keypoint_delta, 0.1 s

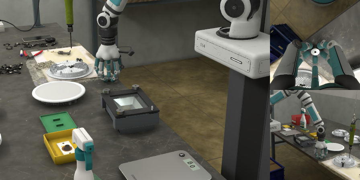R -111 698 1776, 0 100 0, -92 0 -39, 34, tips 0 -25 146, 23 -8 146, 15 21 146, -14 20 146, -24 -8 146. Camera 716, 0 39 92, 100 0 0

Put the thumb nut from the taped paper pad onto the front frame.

R500503500504499502496499499t500499501i500500500m500500500r500500500l500500500
